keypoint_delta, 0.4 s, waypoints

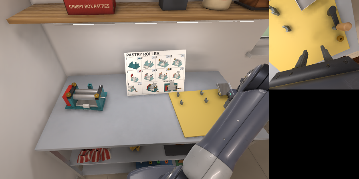R 560 621 460, -1 100 0, 99 1 -13, 46. Base. Head -3 46. Camera 718, 0 72 69, 100 0 0

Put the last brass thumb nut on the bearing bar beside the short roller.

R614540474500500486501499513 B500500500
